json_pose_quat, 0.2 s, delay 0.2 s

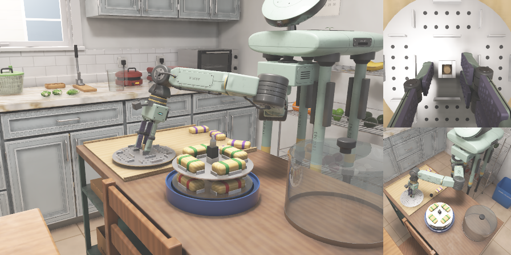R 757 -77 56, 33 0 -94, 0 -100 0, 36. Base. Camera 1238 951 417, -53 -81 -26, -84 55 0
{"arm": {"position": [0.757, -0.077, 0.056], "rotation": [0.000, 0.986, -0.001, 0.167], "gripper": 0.036}, "base": [0.000, 0.000, 0.000]}

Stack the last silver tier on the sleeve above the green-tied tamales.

{"arm": {"position": [0.756, -0.077, 0.050], "rotation": [0.001, 0.986, 0.001, 0.167]}}
